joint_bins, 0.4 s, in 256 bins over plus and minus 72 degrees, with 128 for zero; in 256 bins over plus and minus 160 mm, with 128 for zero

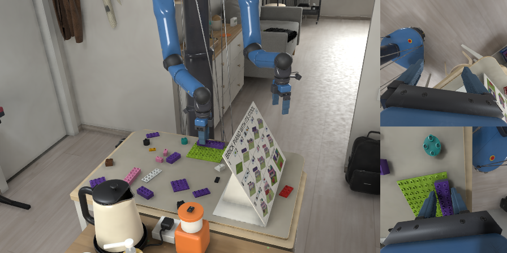R joints -9 5 82 0 -87 -43, 461 -153 46, 0 0 -100, -79 61 0, 37. L joints 0 8 98 0 -106 -93, 483 216 155, 0 0 -100, 100 -5 0, 94. Torso joints 818. Base. Camera 1867 -563 938, -85 21 -49, 27 96 -6

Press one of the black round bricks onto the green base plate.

139 121 141 128 122 145 124 128 128 128 128 128 128 255 128 128 128 128
